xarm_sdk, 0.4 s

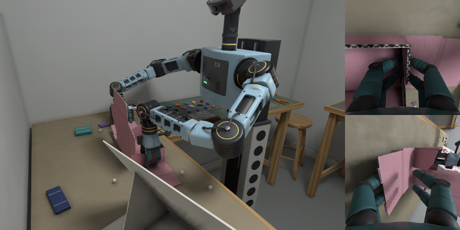R 470 -226 54, -6 77 -63, -6 63 78, 44, tips 19 -30 131, 19 30 132, -19 30 131, -19 -30 131. L 441 94 18, -1 1 -100, -8 100 1, 0, tips 19 9 130, 19 -5 130, -19 -7 131, -19 7 131. Base. Camera 658 822 521, -36 -86 -37, -92 39 1
right.set_servo_cartesian([469.7, -226.4, 53.9, 129.1, 0.2, -175.2])
right.set_gripper_position(331)
right.move_thumb(18.7, -30.0, 131.0)
right.move_index(18.6, 29.8, 131.6)
right.move_middle(-18.6, 30.0, 131.2)
right.move_ring(-18.6, -30.3, 131.1)
left.set_servo_cartesian([440.7, 94.1, 18.2, 179.5, -0.4, -175.3])
left.set_gripper_position(0)
left.move_thumb(18.8, 8.6, 130.3)
left.move_index(18.6, -5.0, 130.0)
left.move_middle(-18.6, -6.8, 130.6)
left.move_ring(-18.6, 6.8, 130.9)
base.move(0.0, 0.0, 0.0)

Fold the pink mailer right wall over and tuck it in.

right.set_servo_cartesian([470.3, -227.1, 53.1, 129.1, 0.2, -175.2])
right.set_gripper_position(330)
right.move_thumb(18.7, -29.8, 131.0)
right.move_index(18.6, 29.8, 131.5)
right.move_middle(-18.6, 30.1, 131.1)
right.move_ring(-18.6, -30.3, 131.0)
left.set_servo_cartesian([440.9, 90.0, 6.7, 155.9, -6.2, -175.1])
left.move_thumb(18.8, -0.8, 126.1)
left.move_index(18.6, 6.5, 123.7)
left.move_middle(-18.6, 7.7, 122.6)
left.move_ring(-18.6, -8.6, 122.6)
